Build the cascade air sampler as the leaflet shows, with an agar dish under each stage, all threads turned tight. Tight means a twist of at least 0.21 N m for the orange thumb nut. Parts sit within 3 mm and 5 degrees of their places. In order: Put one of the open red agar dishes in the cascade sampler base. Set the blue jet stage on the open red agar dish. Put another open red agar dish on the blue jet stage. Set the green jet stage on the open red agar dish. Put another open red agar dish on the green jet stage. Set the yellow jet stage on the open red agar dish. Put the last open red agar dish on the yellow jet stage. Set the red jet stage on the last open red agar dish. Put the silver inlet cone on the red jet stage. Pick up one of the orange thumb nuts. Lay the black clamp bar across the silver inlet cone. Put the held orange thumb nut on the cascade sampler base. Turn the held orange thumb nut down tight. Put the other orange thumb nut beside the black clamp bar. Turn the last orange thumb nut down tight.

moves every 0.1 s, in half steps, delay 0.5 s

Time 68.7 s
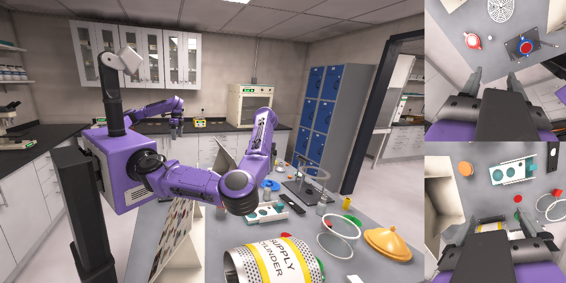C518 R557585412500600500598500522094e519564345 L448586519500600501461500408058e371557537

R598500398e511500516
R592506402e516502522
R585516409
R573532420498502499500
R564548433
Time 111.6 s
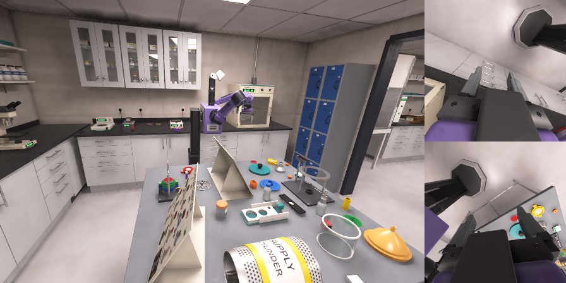C518 R584586661500600500598500482094e549524584 L573586783500600500413500451058e506564820

L500500497500502500500 B500501429
B500501434
B500501444
B500501458
L500500503 B500501475
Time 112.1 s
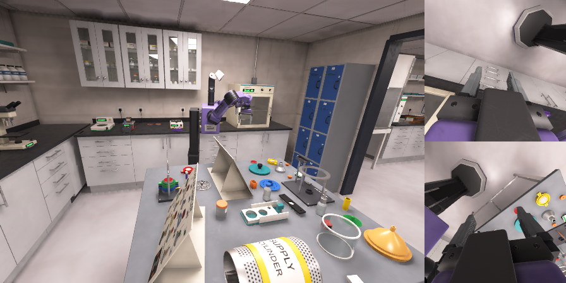C518 R577585645500600500594500466094e529524574 L588585768500600500406500465058e531564814

hold
R502500504 L499500504500498500500
hold
hold
L500500500
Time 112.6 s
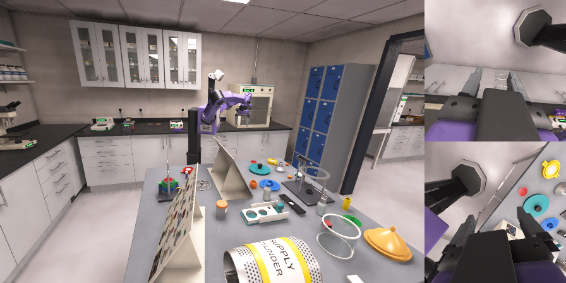C518 R567585628500600500585500448094e508524568 L601585746500600500401500486058e553564805

hold
R498500499
hold
hold
R523518490500492500500 B500500500
